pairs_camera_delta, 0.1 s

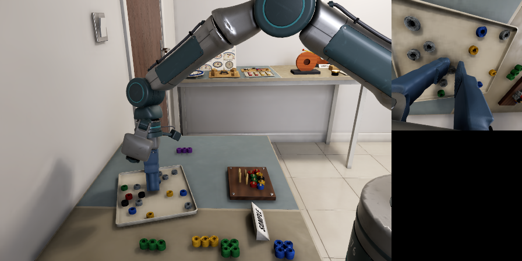R -114 148 744, 6 99 12, 6 12 -99, 16. Base. Camera 432, -3 -93 -38

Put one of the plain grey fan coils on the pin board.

position x=+15 y=-24 z=-8 rotation rx=+0.1 ry=-0.1 rz=+0.0 grip=-4
